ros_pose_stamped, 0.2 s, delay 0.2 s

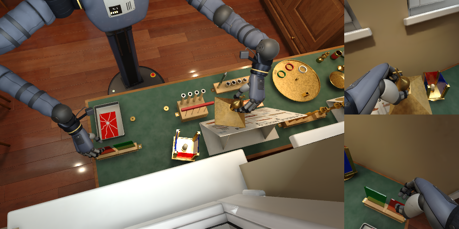R 573 -326 191, 7 31 -95, 98 -20 0, 20, tips 15 29 124, 21 64 125, 4 64 125, -12 65 122, -28 67 110. L 713 234 375, -1 -44 -90, -97 23 -10, 21, tips 15 -28 124, 20 -66 125, 4 -61 125, -12 -59 122, -27 -61 109. Camera 858 -156 1074, -29 19 -94, 45 89 4
right_pose: {position: {x: 0.5735, y: -0.3256, z: 0.1915}, orientation: {x: -0.765, y: -0.623, z: -0.128, w: 0.102}}
right_gripper: {position: 0.0200}
right_thumb: {thumb_x: 0.0153, thumb_y: 0.0292, thumb_z: 0.1241}
right_index: {index_x: 0.0206, index_y: 0.0640, index_z: 0.1251}
right_middle: {middle_x: 0.0039, middle_y: 0.0643, middle_z: 0.1252}
right_ring: {ring_x: -0.0125, ring_y: 0.0647, ring_z: 0.1219}
right_little: {little_x: -0.0278, little_y: 0.0672, little_z: 0.1096}
left_pose: {position: {x: 0.7131, y: 0.2340, z: 0.3746}, orientation: {x: 0.593, y: -0.772, z: 0.176, w: 0.144}}
left_gripper: {position: 0.0209}
left_thumb: {thumb_x: 0.0148, thumb_y: -0.0279, thumb_z: 0.1243}
left_index: {index_x: 0.0200, index_y: -0.0661, index_z: 0.1253}
left_middle: {middle_x: 0.0041, middle_y: -0.0614, middle_z: 0.1254}
left_ring: {ring_x: -0.0123, ring_y: -0.0589, ring_z: 0.1217}
left_little: {little_x: -0.0275, little_y: -0.0610, little_z: 0.1092}

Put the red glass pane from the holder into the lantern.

right_pose: {position: {x: 0.5766, y: -0.3279, z: 0.1906}, orientation: {x: -0.766, y: -0.622, z: -0.126, w: 0.104}}
right_gripper: {position: 0.0201}
right_thumb: {thumb_x: 0.0154, thumb_y: 0.0288, thumb_z: 0.1245}
right_index: {index_x: 0.0206, index_y: 0.0636, index_z: 0.1252}
right_middle: {middle_x: 0.0039, middle_y: 0.0640, middle_z: 0.1252}
right_ring: {ring_x: -0.0125, ring_y: 0.0652, ring_z: 0.1211}
right_little: {little_x: -0.0279, little_y: 0.0671, little_z: 0.1095}
left_pose: {position: {x: 0.7120, y: 0.2340, z: 0.3760}, orientation: {x: 0.593, y: -0.772, z: 0.177, w: 0.144}}
left_gripper: {position: 0.0058}
left_thumb: {thumb_x: 0.0157, thumb_y: -0.0429, thumb_z: 0.1204}
left_index: {index_x: 0.0204, index_y: -0.0571, index_z: 0.1230}
left_middle: {middle_x: 0.0037, middle_y: -0.0580, middle_z: 0.1239}
left_ring: {ring_x: -0.0124, ring_y: -0.0588, ring_z: 0.1217}
left_little: {little_x: -0.0274, little_y: -0.0610, little_z: 0.1093}
